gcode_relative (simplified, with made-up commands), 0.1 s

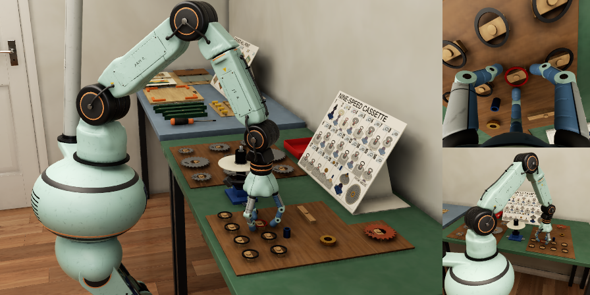R 306 -357 17, 0 1 -100, 89 46 0, 53, tips 0 -35 147, 30 17 147, -30 17 147. Base. Camera -362 -1550 718, 40 86 -33, 91 -42 -1

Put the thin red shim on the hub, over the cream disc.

G91 G1 X0.0 Y0.0 Z0.0 A0.0 B0.0 C0.0 S47.6
M100 (thumb) 0.0 6.0 -0.1
M100 (index) -3.8 -3.3 -0.3
M100 (middle) 5.2 -3.3 -0.1
